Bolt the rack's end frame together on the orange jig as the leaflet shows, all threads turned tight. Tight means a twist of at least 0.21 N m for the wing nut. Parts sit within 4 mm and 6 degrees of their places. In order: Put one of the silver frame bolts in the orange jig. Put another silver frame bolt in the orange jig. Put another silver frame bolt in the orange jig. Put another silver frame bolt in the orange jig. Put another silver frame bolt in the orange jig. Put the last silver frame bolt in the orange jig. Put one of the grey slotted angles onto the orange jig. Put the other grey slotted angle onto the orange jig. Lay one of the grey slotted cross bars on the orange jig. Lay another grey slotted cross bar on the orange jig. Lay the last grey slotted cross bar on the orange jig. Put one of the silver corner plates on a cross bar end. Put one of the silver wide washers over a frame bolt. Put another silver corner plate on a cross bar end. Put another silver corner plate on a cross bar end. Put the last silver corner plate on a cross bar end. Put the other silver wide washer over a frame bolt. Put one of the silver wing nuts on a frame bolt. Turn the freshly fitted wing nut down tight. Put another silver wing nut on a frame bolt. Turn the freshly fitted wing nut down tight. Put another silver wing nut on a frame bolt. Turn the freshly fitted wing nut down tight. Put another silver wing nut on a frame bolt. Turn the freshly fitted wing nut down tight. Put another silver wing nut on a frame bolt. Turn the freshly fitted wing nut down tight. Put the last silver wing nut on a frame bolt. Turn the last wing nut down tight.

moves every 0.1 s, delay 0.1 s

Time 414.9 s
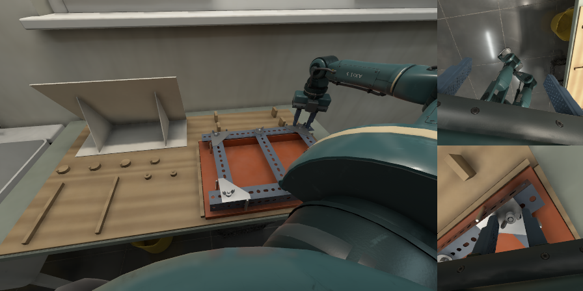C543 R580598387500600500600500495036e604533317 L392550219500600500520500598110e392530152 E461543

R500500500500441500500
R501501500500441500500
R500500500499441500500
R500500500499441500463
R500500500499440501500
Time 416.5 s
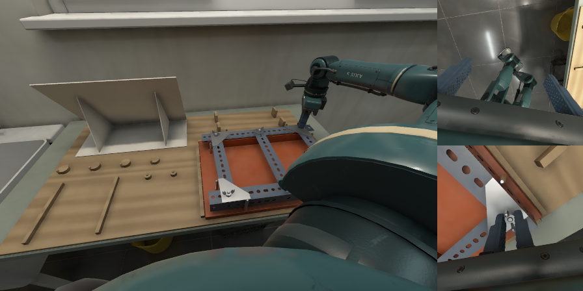C543 R580598387500600500553500585014e604533317 L392550219500600500520500598110e392530152 E461543

R500500500500559499500
R500500500501559500500
R500500500501559500500e501501499
R500500500500560500500
R500500500500559500500
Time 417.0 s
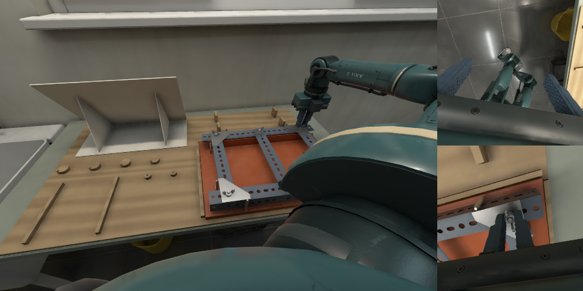C543 R580598387500600500599500489014e604533317 L392550219500600500520500598110e392530152 E461543

R500500500500559499500
R500500500500560499500
R500500500500560500500
R500500500501559500500
R500500500500554500522
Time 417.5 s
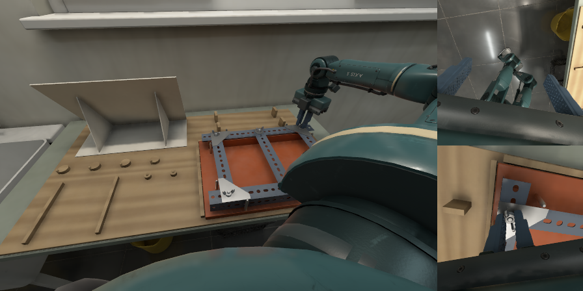C543 R580598387500600500533500406014e604532317 L392550219500600500520500598110e392530152 E461543

R500500500500527500500
R500500500500495500500
R500500500500468500500e501504500
R500500500500450500500
R499500500500442500500
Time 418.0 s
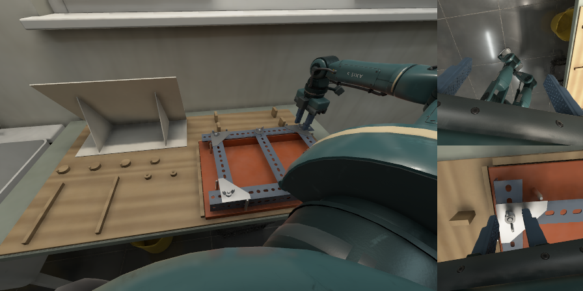C543 R580598387500600500550501413036e604533317 L392550219500600500520500598110e392530152 E461543

R500501499499441500500
R500500500499441500500
R500500500500441500500
R500500500500441500500
R500499500500441500500
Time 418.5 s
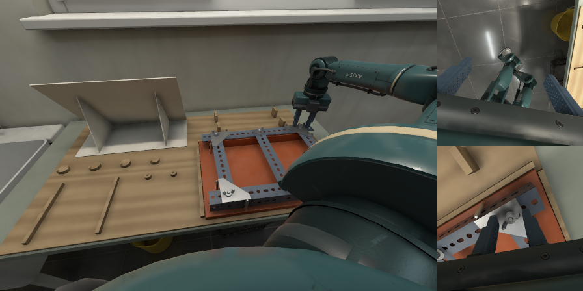C543 R580599387500600500600500507036e604533317 L392551219500600500520500598110e392530152 E461543

R500500500500441500500
R500500500500441500500
R500500500499441500500
R500500500499440500463e500503501
R500500500499441501500
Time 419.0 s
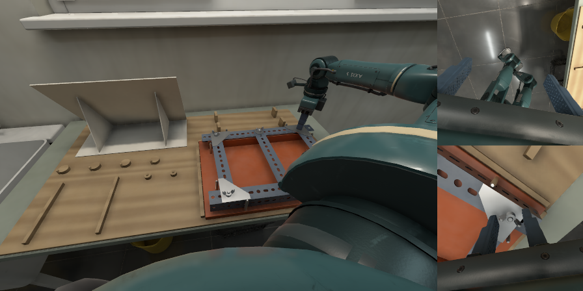C543 R580599387500600500536500593036e604533317 L392551219500600500520500598110e392530152 E461543

R500500500500445501500
R500500500500466500500
R500500500500488500500
hold
hold
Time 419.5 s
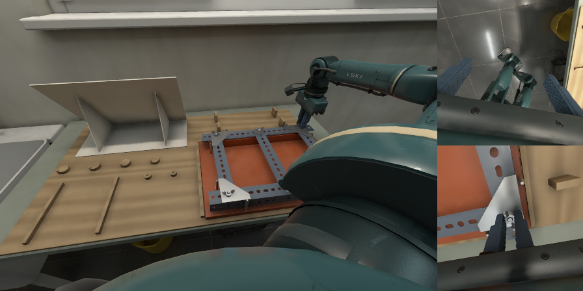C543 R580598387500600500484500599014e604533317 L392551219500600500520500598110e392530152 E461543

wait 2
R500500500500525500500
R500500500500550500500
R500500500500559500500
R500500500500559499500
R500500500500559499500
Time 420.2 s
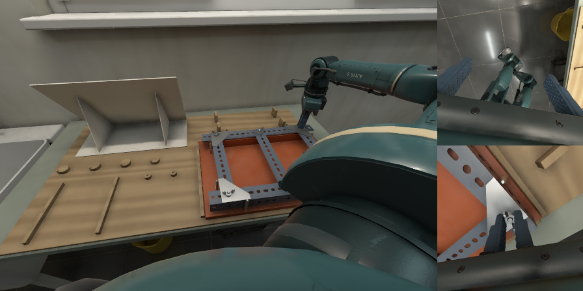C543 R580598387500600500552500585014e604532317 L392551219500600500520500598110e392530152 E461543

R500500500500560500500e501503499
R500500499501559500500
R500500499501559500500
R500500499500559500500
R500500500500559500500
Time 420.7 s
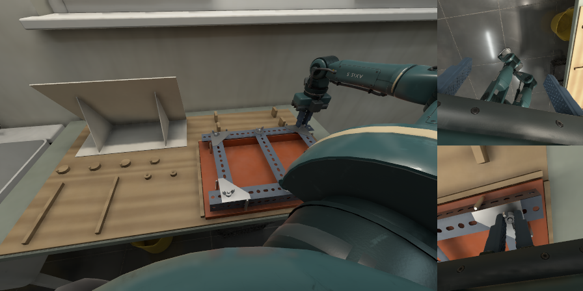C543 R580598387500600501600500490014e604532317 L392550219500600500520500598110e392530152 E461543

R500500500500560500500
R499500500500560500500
R499500500500559500500
R499500500500554500523
R500500500500527500500
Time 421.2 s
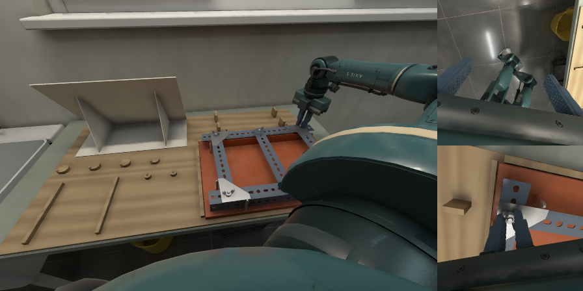C543 R580598387500600500535500406014e604532317 L392550219500600500520500598110e392530152 E461543

R500500500500495500500
R500500500500468500500
R500500500500449500500
R500500500499442500500e501504499
R500500500499441500500
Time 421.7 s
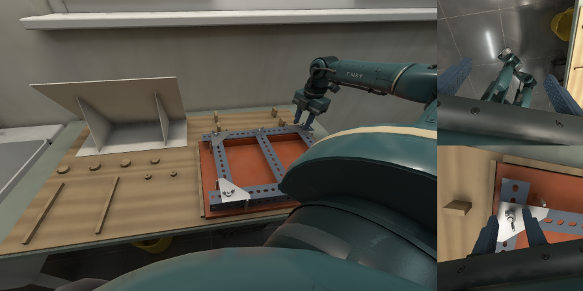C543 R580598387500600500569500428037e604533317 L392550219500600500520500598110e392530152 E461543

R500500500500441500500
R501501499500441500500
R500500500500441500500
R500500501499441500500
R500500500499440500500
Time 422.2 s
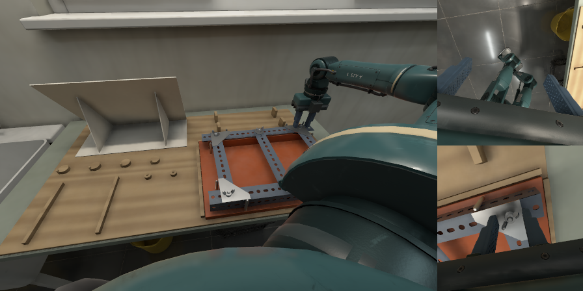C543 R580599387500600500595500531037e604533317 L392550219500600500520500598110e392530152 E461543

R500500500500441501500
R500500500500441501500
R500500500500441500463
R500500500500441500500
R500500500499445500500e501504499
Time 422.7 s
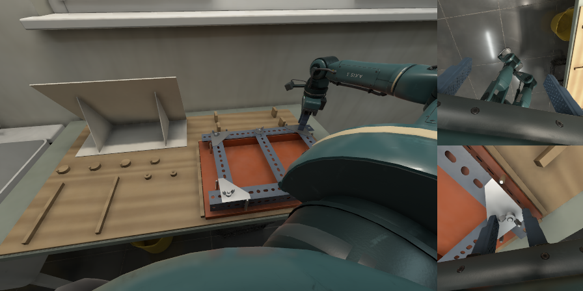C543 R580599387500600500514500599032e604532317 L392550219500600500520500598110e392530152 E461543

R500500500499466500500
R500500500500488500500
hold
hold
hold
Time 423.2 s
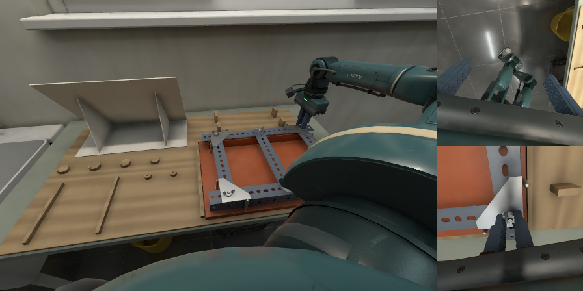C543 R580599387500600500472500596014e604533317 L392550219500600500520500598110e392530152 E461543

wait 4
R501500500
hold
hold
R501500500500524499500
R501500500500549499500
R501500500500559500500
R501500500500560500500
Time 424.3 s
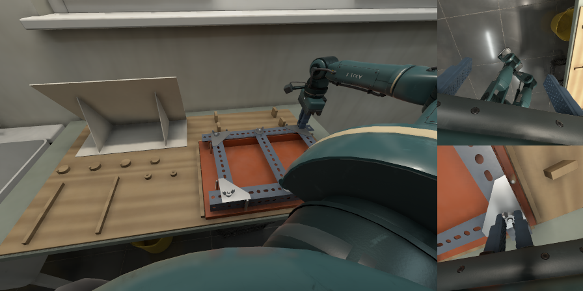C543 R580599387499600500530500596014e604533317 L392550219500600500520500598110e392530152 E461543

R501500500500560499500
R501500500500560499500
R501500499500560499500
R501500499500560499500
R501500499500559499500
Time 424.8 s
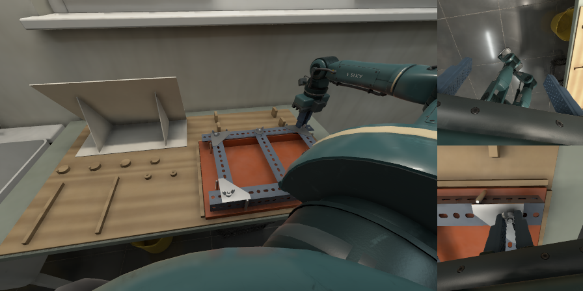C543 R580599387500600500599500514014e604532317 L392550219500600500520500598110e392530152 E461543

R501500499500559500500
R501500499500560500500e501503500
R500500499500560499500
R500500499500559499500
R500500499500554500523
